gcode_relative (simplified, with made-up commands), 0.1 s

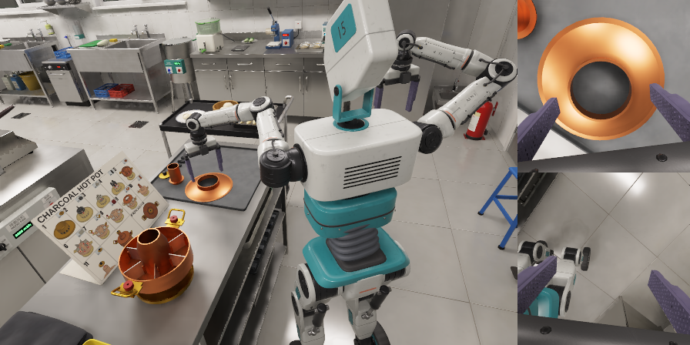R 299 -309 329, 0 0 -100, 0 -100 0, 128. L 512 442 80, 1 -1 -100, 27 -96 1, 126. Base. Camera -675 431 859, 81 -15 -57, -24 -97 -8

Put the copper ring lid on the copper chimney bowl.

T2 G91 G1 X-0.2 Y0.4 Z-6.6
